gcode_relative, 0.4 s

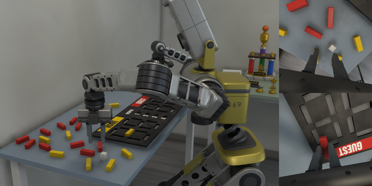R 198 -419 89, 1 1 -100, 51 86 1, 15. L 438 193 82, 0 0 -100, -100 5 0, 33. Base. Camera 277 1219 592, 1 -95 -31, -100 -1 0

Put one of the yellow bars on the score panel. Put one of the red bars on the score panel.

T1 G91 G1 X-18.6 Y-14.8 Z-25.7 A-0.2 B0.1 C6.5 S0.0
T2 G91 G1 X21.7 Y37.7 Z-18.2 A0.1 B0.1 C7.4 S32.9
